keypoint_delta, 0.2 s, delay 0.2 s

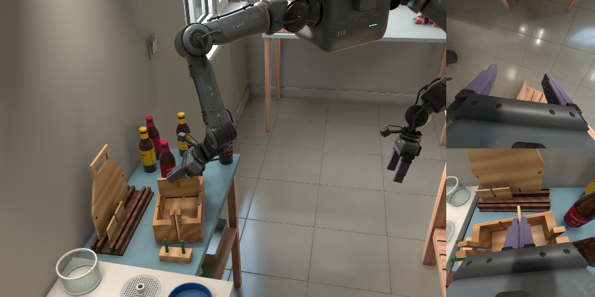R -230 920 1217, -78 62 -1, -1 0 100, 5. L 523 953 1226, -29 94 -20, 12 25 96, 94. Camera 1074, -3 56 83, 100 6 0

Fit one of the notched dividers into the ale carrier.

R501549500500501506500501496 L500500500
